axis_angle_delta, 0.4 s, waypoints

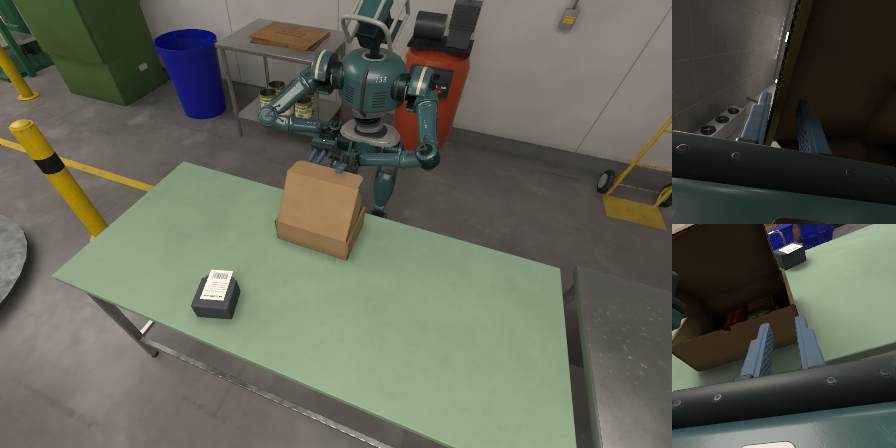R 364 -133 979, 98 -5 -21, -7 -99 -8, 26. L 528 36 1076, 96 0 29, 29 -2 -96, 29. Base. Camera 1429 353 1857, -64 -23 -74, -36 93 2

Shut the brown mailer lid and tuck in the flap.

right position: 0.0 0.0 0.0
left position: -4.1 0.1 0.0; rotation: 0.04 1.00 -0.01 6.9; gripper: 2.8
